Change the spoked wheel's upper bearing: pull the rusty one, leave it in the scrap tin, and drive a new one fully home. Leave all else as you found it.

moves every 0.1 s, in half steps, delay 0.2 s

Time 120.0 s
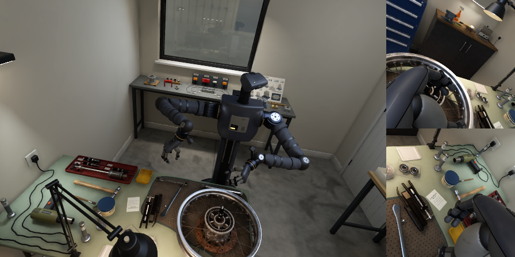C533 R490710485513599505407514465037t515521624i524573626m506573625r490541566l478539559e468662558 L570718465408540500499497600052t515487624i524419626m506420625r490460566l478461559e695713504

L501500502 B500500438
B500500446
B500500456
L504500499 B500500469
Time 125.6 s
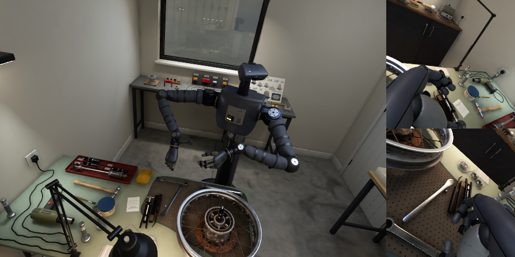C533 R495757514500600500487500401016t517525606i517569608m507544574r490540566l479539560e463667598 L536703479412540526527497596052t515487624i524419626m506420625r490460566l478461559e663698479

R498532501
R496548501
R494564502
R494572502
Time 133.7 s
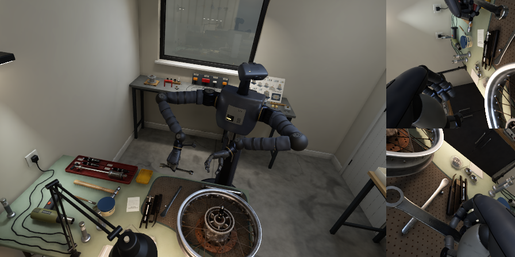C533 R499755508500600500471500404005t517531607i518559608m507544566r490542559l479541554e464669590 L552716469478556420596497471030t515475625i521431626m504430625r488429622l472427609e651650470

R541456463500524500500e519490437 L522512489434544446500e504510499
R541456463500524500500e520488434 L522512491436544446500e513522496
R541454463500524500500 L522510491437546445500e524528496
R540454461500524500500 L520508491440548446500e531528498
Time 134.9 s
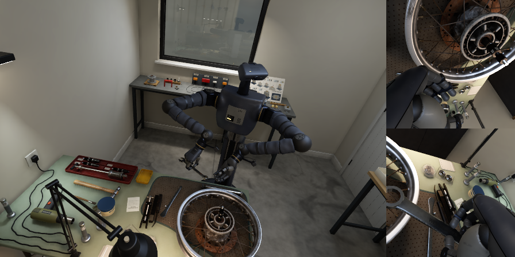C533 R524727485500600500425500434005t517531607i518559608m507544566r490542559l479541553e480662550 L561719464423500436501400499031t515476624i521430626m504430625r488429622l472427609e658654470

hold
hold
L494500506
L483502512
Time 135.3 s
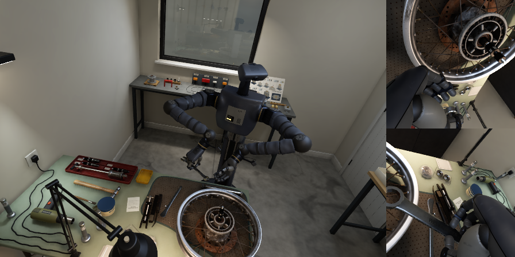C533 R526725483500600500422500437005t517531607i518559608m507544566r490542559l479541553e482662547 L561719464422500437500400500031t515476624i521430626m504430625r488429622l472427609e658654470

L471506520
L459508528
L449510536
L443510538500498500500
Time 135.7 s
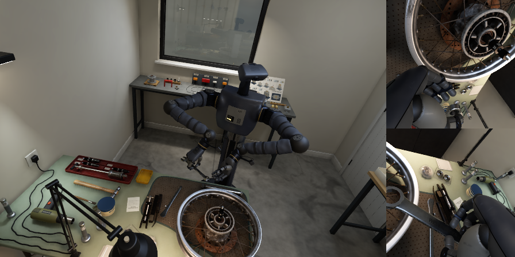C533 R526725483500600500422500437005t517531607i518559608m507544566r490542559l479541553e482662548 L558720467422500437500400500031t515476624i521430626m504430625r488429622l472427609e653655470

L446510528
L453508516
L463504502
L472500490
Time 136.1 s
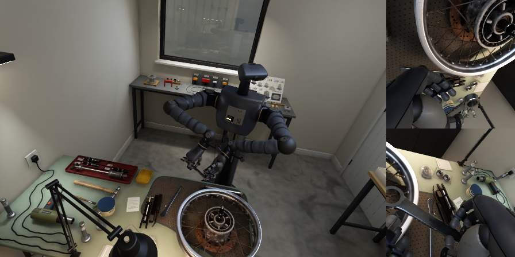C533 R526725483500600500422500437005t517531607i518559608m507544566r490542559l479541553e482662548 L547722473423500436500400500031t515476624i521430626m504430625r488429622l472427609e638659470

L479500486
L483500487
Rt501508494i501493497 L489500491
L492498494
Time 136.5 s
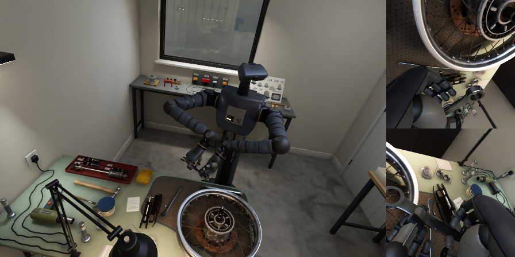C533 R526725483500600500422500437005t517531607i518559608m507544566r490542559l479541553e482662548 L540723473423500436500400500031t515476624i521430626m504430625r488429622l472427609e632660470

hold
hold
Lt500496500i500505500m500504500r500505500l500504500
Lt500495500i500506500m500505500l500505500
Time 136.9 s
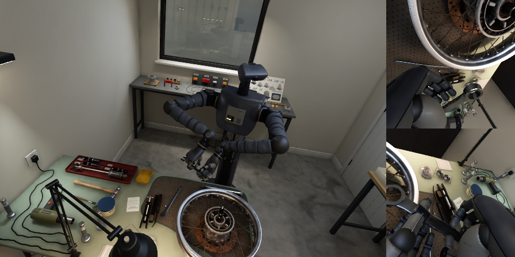C533 R526725483500600500422500437005t517532607i518560608m507544566r490542559l479541553e482662548 L537723471423500436500400500031t515476624i521430626m504430625r488429622l472427609e631660471

Lt500495500i500506500m500505500r500506500l501505500
Lt500496500i500506500m500505500r500506500l501505500
Lt500496500i500506500m500505500r500506500l500505500
Lt500496500i500506500m500505500r500506500l500505500
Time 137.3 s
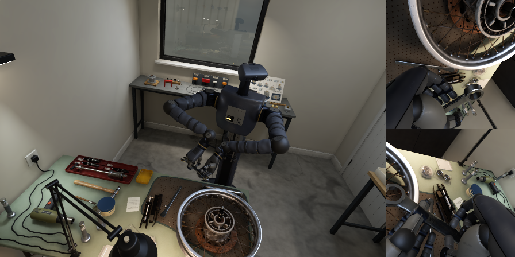C533 R526725483500600500422500437005t517532607i518560608m507544566r490542559l479541553e482662548 L537723471423500436500400500022t515472624i521435626m504435625r488434622l472432609e631660471

Lt500496500i500506500m500505500r500506500l500505500
Lt500496500i500506500m500505500r500506500l500505500
Lt500496500i500507500m500505500r500506500l500505500
Lt500495500m500505500r500501499l500505500
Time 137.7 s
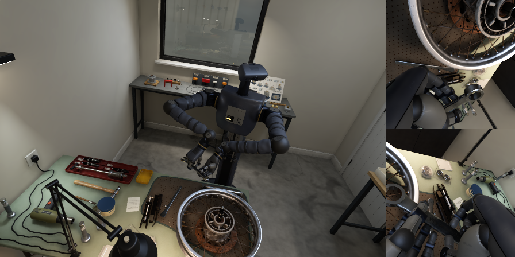C533 R526725483500600500422500437005t517532607i518560608m507544566r490542559l479541553e482662548 L537723471423500436500400500011t515468624i521442626m504441625r488441622l472438609e631660471

Lt499495500i500504499m500505500l500505500
Lt500491497i500507497m500502499r500503499l500508500
Lt503472487i499517492m501506495r500504498
Lt506458474i497526487m501511493r500506498l501504499
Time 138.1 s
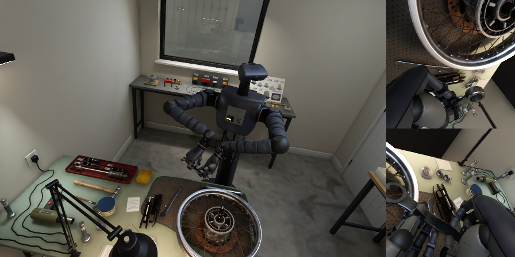C533 R526725483500600500422500437005t518532607i518560608m507544566r490542559l479541553e482662548 L537723471423500436500400500003t515465625i521447626m504446626r488444622l472444609e631660471

L500498500501500502500t507455470i498528484m501513492r501507497l502504499
Lt507456471i498530483
Rt501509494i502491496r499500499 Lt507457472i497531483m500514493
hold
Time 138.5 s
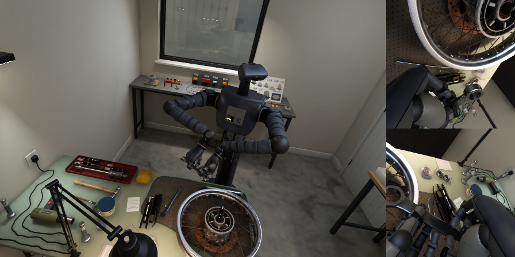C533 R526725483500600500422500437005t517532607i518560608m507544566r490542559l479541553e482661548 L537723471423500436500400500000t515461623i521447626m505446625r487445621l472448610e631660471

Ll502504498
hold
hold
Rm500501499r500501499l500501499
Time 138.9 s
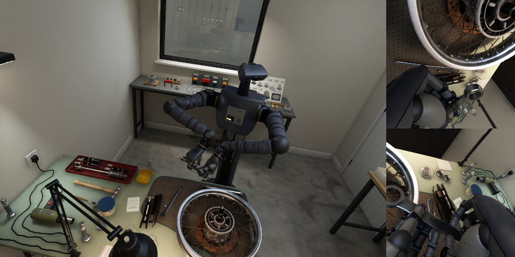C533 R526725483500600500422500437005t517532607i519560608m507544566r490542558l478541553e482661548 L537723471423500436500400500000t516462624i521448626m501447625r488446621l472449610e631660470

L500496500
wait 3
R501504502t500505498i500496499
Rt500499500i500499500
Rt500498500i500501500
Rt500497500i500502500
Rt500496500i500504500
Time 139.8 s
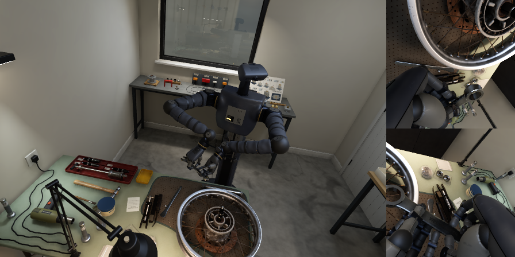C533 R526725483500600500422500437006t517532607i518561608m507545565r490542557l478542552e482661548 L537723471423500436500400501000t516462624i521448626m501447625r488446621l472449610e631660471

Rt499492500i499509499m500499502r500500502l500500502
Rt499491501i498509499m500499505r500500503l500499504 L501500502t506457472l501501500
Rt500495500i499506500m500500506r500498506
Rt500499500i499502500m499500506l501498504
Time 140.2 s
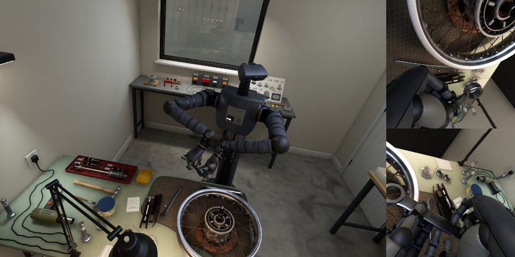C533 R526725483500600500422500437016t517525606i518568608m507544566r490542558l478541553e482662548 L537722471423500436500400500000t516461624i521448626m501448625r488447621l473451609e631660471

Rm499500505r500500502
R500494500r500500502l501499503
R500484500r500500502 Lt505457472i497531482m504513492l500501500
R500466500
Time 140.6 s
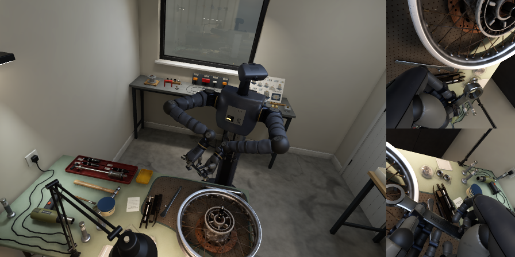C533 R526725483500600500422500437021t517522607i517571608m506544573r490541563l478539558e482662548 L537722471423500436500400500000t516461624i521448626m501448625r488447621l472451609e631660471

R501448502
R501436502r500499501e497464505
R500434500e499460504
R500444500e499470504
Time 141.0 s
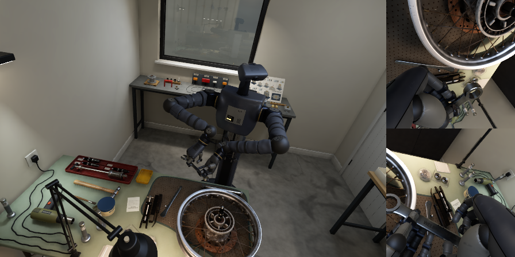C533 R526716483500600500422500437020t517522607i517571608m506544574r490541565l479539559e482658548 L537723471423500436500400500000t516462624i521448626m501448624r488447621l472451609e631660471

R500462500e499478504
R500478500e501488502 Lm504514492l500501499
hold
hold
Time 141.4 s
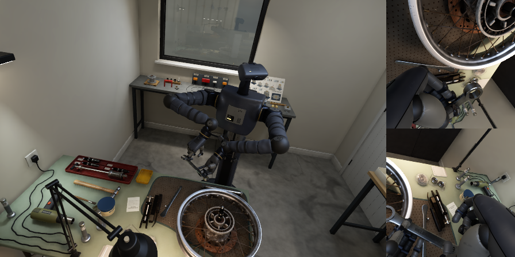C533 R526706483500600500422500437020t517522607i517571608m506544574r490540566l479539559e482651549 L537723471423500436500400500000t516462624i521448626m501448624r488447621l472451609e631660471

hold
R492494507
R483488512
R472484518500492500500
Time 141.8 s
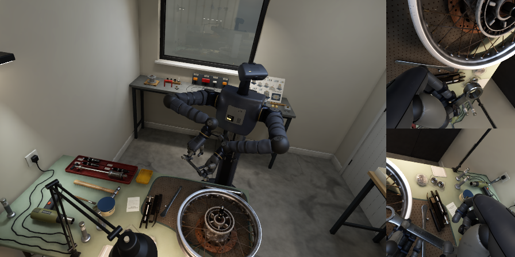C533 R526705483500600500422500437020t517522607i517571608m506544574r490540566l479539559e482651549 L537722471423500436500400500000t516462624i521448626m502448624r488447621l472451609e631660470

R464486518502482499500 L501498502
R458490514504468499500 L509498501502494499500
R460496505506456500500 L523498499501486497500
R465504495506444500500e471504554 L542498499503476495500
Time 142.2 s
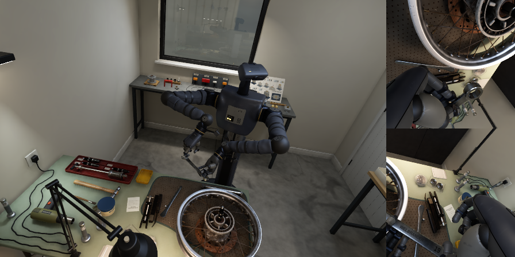C533 R519702487501600501429501430020t517522607i517571608m506544574r490540566l479539559e477650556 L537722471423500436500400500000t516462624i521448626m502448624r488447621l472451609e631660470

R470510487508436497500 L558498498504464494500t504457472i497532482l499501500
R473512482508432497500 L572498495506454494500
R473514482506430500500e492514520 L582498494508450491500e498500501
R473514484506432500500e494504515 L583498496506448492500e498502501
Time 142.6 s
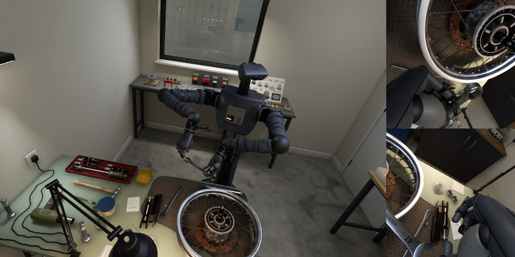C533 R512703486500600506460506409020t517522607i517571608m506544574r490540566l479539559e470652568 L546722470436504423497400498000t516462624i521448626m502448624r488447621l472451609e631660470

R473514484508432499500e496516508 L580498499504446494500e492512501
R473514484506432500500 L573502505505444496500
R473514484506432500500 L566502510503444497500
R476512485506440500500 L561504511500444500500e476504504
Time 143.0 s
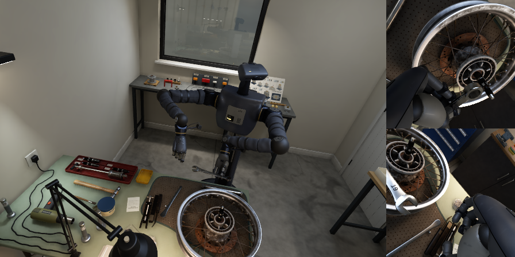C533 R505707481495599512517513402020t517522607i517571608m506544574r490540566l479539559e468655572 L568722469475511404493401490000t516462624i521448626m502448625r488447621l471451609e631661470

R482510489506450498500 L556504511500444500500e472486505
R487508494504464499500 L550506511500444500500
R492504496503478501500 L542508507500446500500
R497502499501488502500 L534514501500446500500t503457472r500504498l501502500
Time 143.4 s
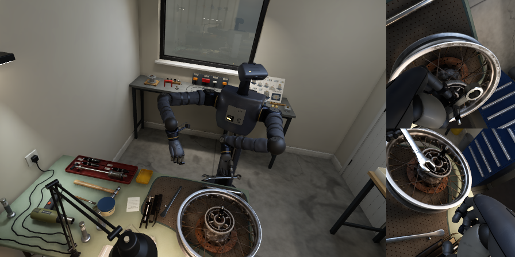C533 R500709478491599514556516418020t517522607i517571608m506544574r490540566l479539559e470659567 L582723471517512402496401487000t516462624i521448626m502448625r488447621l471451609e627662471

L526516496499446503500
L520520496499448503500
L516522492500450500500e462448506
L510528486500460500500
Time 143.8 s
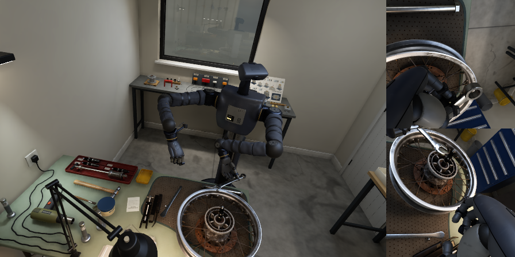C533 R499710478489599513562517423020t517522607i517571608m506544574r490540566l479539559e471660566 L591727471555512417502401487000t515462624i521448626m502448625r487447621l471451610e626668472

L503530482498470501500
L501540483501482502500
L498538480
L497530486
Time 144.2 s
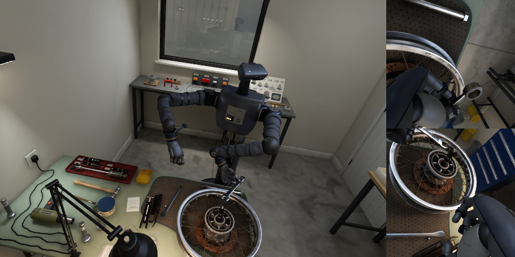C533 R499710478489599513562517423020t517522607i517571608m506544574r490540566l479539559e471660566 L593733469576512436505401488000t515462624i521448626m502448625r487447621l472452610e621665473

L496518493498500501500
L497508497
hold
hold
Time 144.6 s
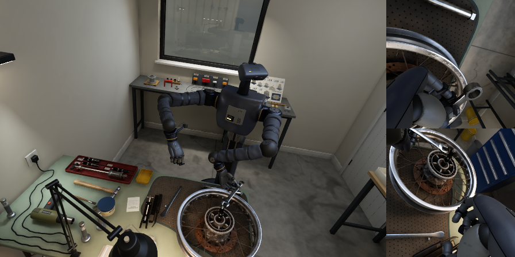C533 R499710478489599513561517423020t517522607i517571608m506544574r490540566l479539559e471660566 L593739466577512437506401488000t515462624i521448626m502448625r487447621l471452610e620669474

hold
hold
hold
Rt501498504i500503506m500500504r500500501
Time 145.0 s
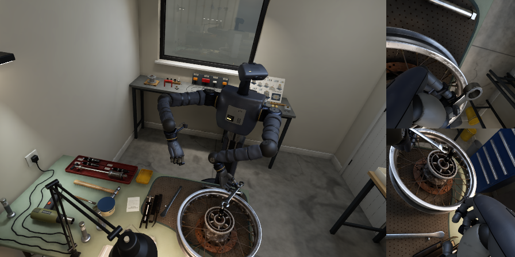C533 R499710478489599513561517423020t517522607i517571608m506544574r490540566l479539559e471660566 L593740466577512437506401488000t515462624i521448626m502448625r487447621l471452610e620670474

Rt501490513i500514515m500501521r500498512l501499504
Rt502477517i501526516m498522542r498513541l501500525
Rt498470512i503529509m498555545r497542553l497523546 Lt502457473i497533481r501504499
Rt499476504i505519502m499554529r497565541l492557540
Rt497488500m500541510r499549517l492560520
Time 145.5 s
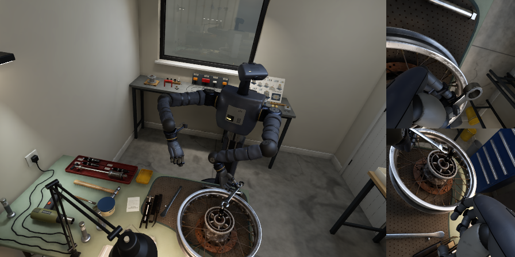C533 R499710478489599513561517423039t518512619i516586622m505546596r490538582l480537567e471660566 L593739466577512437506401488000t515462624i521448626m502448625r487447621l472452610e620670474

Rt499495499i502502500m500519500r501528501l496539500
Rr501512498l500516495
Rl500508496
Rm500501500r500504499
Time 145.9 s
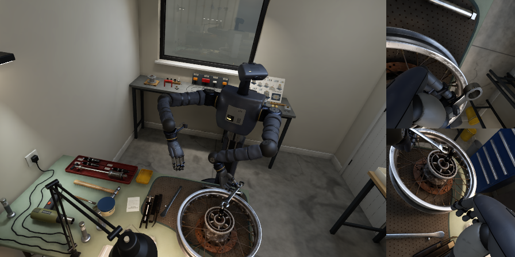C533 R499710478489599513561517423096t515489623i521606624m504603626r487599623l472597606e471660566 L593739466577512437506401488000t515462624i521448626m502448625r487447621l471452610e620670474

hold
L497500499r501505498l501502499
L494500494
L491500492
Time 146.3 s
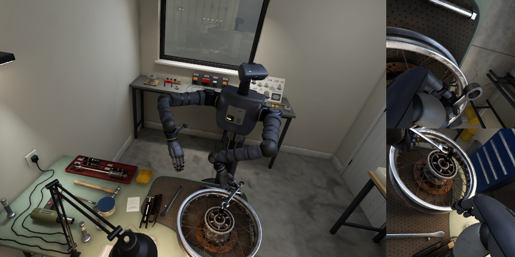C533 R499710478489599513561517423096t515488623i521606624m504607625r488607622l471604602e471660566 L593739466577512437506401488000t515462624i521448626m502448625r487447621l471452610e620670474

L491500492
L491500492
L494500494
L496500495
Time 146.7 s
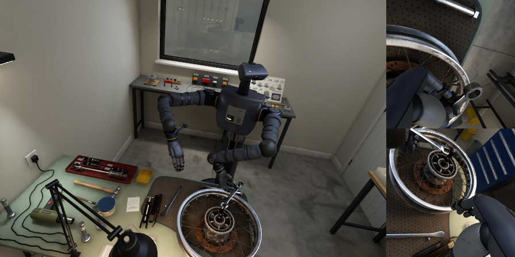C533 R499710478489599513561517423096t515488623i521606624m504607625r488607622l471604602e471660566 L591740465577512437506401488000t515462624i521448626m502448625r488448621l471452609e619670474

L496498495
L498498494
hold
L501500496
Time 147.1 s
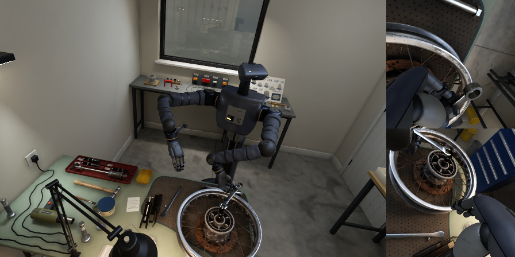C533 R499710478489599513561517423096t515488623i521606624m504607625r488607622l471604602e471660566 L590740463577512437506401488000t515462624i521448626m502448625r488448621l471452609e618670475

L499500496
L497498499
L497498499
L497498499
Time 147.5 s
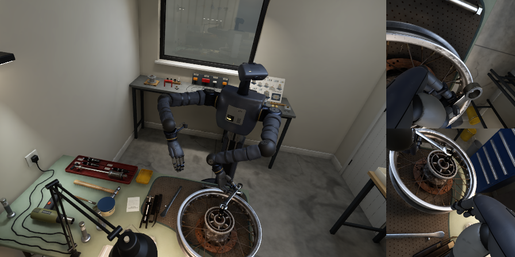C533 R499710478489599513561517423096t515488623i521606624m504607625r488607622l471604602e471660566 L590740462577512437506401488000t515462624i521448626m502448625r488448621l471452609e618670475

L497500499
L499500498
L499500496
hold
L499498496
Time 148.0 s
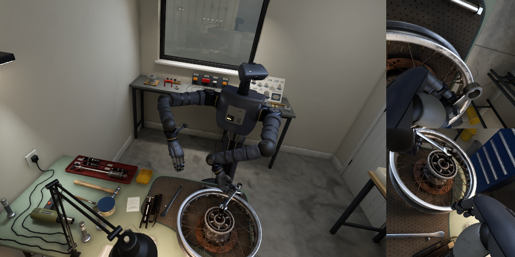C533 R499709478489599513561517423096t515488623i521606624m504607625r488607622l471604602e471660566 L590740462577512437506401488000t515462624i521448626m502448625r488448621l471452609e618670475

hold
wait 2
L501500496500502500500
L506500494500506500500
L510498491498508501500
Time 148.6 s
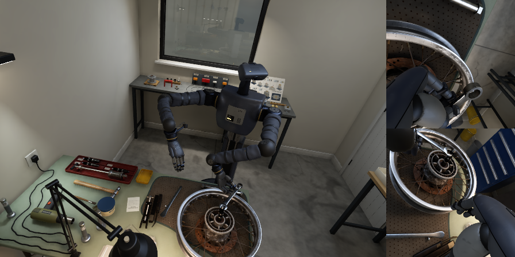C533 R499709478489599513561517423096t515488623i521606624m504607625r488607622l471604602e471660566 L590740462577512437506401488000t515462624i521448626m502448625r488448621l472452609e618670475

L512498492499510503500
L511500494501508502500t502458473i497533480r501506497l502502499
L509500495500506500500
L506498498
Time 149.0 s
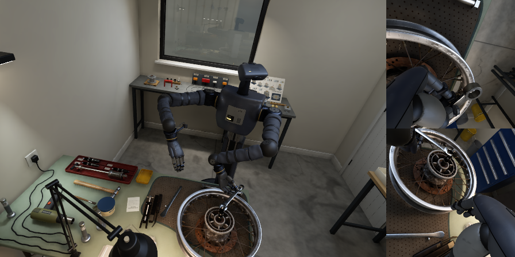C533 R499710478489599513561517423096t515488623i521606624m504607625r488607622l471604602e471660566 L591740460573512432506401488000t515462624i521448626m502448625r488448621l471452609e620669474

hold
hold
L499500503
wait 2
L500498500
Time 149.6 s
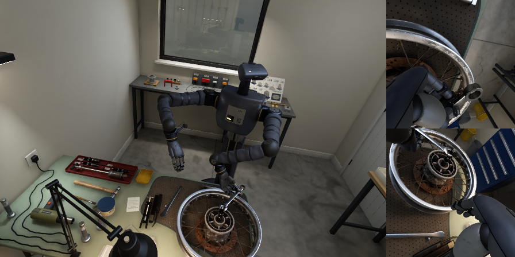C533 R499710478489599513561517423096t515488623i521606624m504607625r488607622l471604602e471660566 L592740459571512431505401488000t515463624i521449626m502448624r488448621l471452609e621668473

Li497532481m503512493r500505498l503502499
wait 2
L500500500
L499500498
L498500494
L497498492498502501500
L497498491
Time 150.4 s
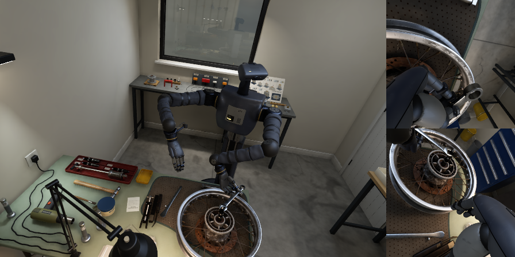C533 R499710478489599513561517423096t515488623i521606624m504607625r488607622l471604602e471660566 L592740459571512431505401488000t515462624i521449626m503448625r487448621l472452609e621668473

L497498491500502500500
L497500491
L495500491t502457474m502511494r502506497l501502499
L496500493
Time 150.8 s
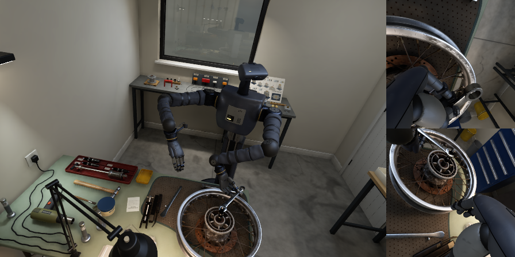C533 R499710478489599513561517423096t515488623i521606624m504607625r488607622l471604602e471660566 L591740457571512430504401488000t515462624i521449626m503448625r487448621l472452609e621668473

L496498493499502503500
Lt502457474m500509496
hold
hold
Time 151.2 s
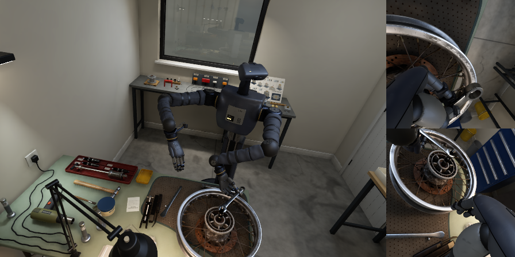C533 R499709478489599513561517423096t515488623i521606624m504607625r488607622l471604602e471660566 L591740456570512430504401488000t516462624i521449626m505448625r488448621l473452609e621668473

L500500494498502501500
L503500491498506501500
L510500486500512500500
L515498480501516502500
L518498477499518503500
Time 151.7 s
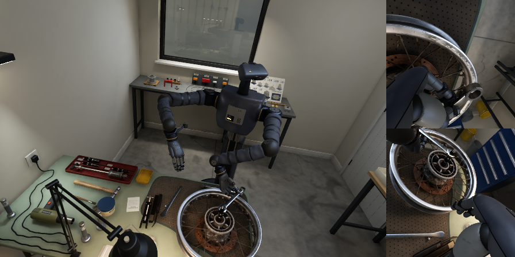C533 R499709478489599513561517423096t515488623i521606624m504607625r488607622l471604602e471660566 L592740456569512428504401488000t516462624i521449626m505448625r488448621l472452609e622668473

L519500475498522501500e529480492
L520500470498524501500e529478492
R499502498 L520500470501524502500
L519498468500524500500
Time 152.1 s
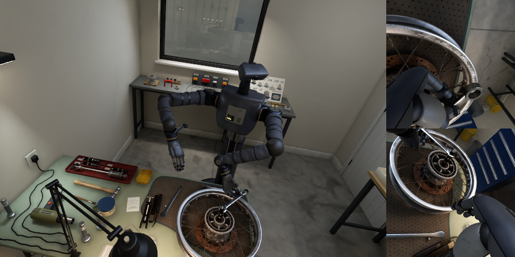C533 R499709478489599513561517423096t515488623i521606624m504607625r488607622l471604602e471659566 L595740452558512420502401487000t516462624i521448626m505448625r488448621l472452609e627665471

L518498467498524501500
L516500465499524503500e546496493
L514500466500524500500e553504493
Re499502498 L513500464500524500500e556510496
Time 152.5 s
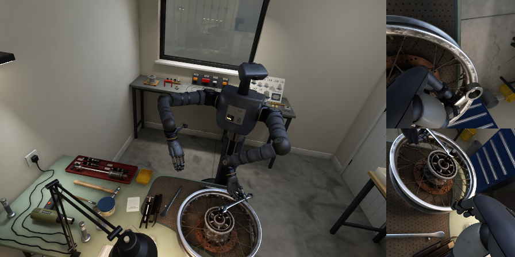C533 R499709478489599513561517423096t515488623i521606624m504607625r488607622l471604602e471660566 L599740447545512412500401487000t516462624i521448626m505448625r488448621l473454608e635661470

L513500462500524500500e561514499
L511500463500522500500e555508501
L508498466498518501500e540502501
Re500496500 L503498472498514501500e532504502
